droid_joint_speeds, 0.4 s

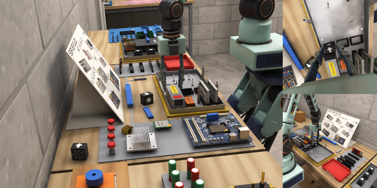R joints -23 28 3 114 -3 38 118, 429 189 48, 0 -1 -100, -100 0 0, 49. Torso joints 370. Base. Camera 638 1328 511, -7 -91 -40, -99 10 -6

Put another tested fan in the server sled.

[0.00, -0.08, 0.00, -0.03, 0.01, 0.11, -0.01, 0.65, 0.000, 0.000, 0.000, 0.000]
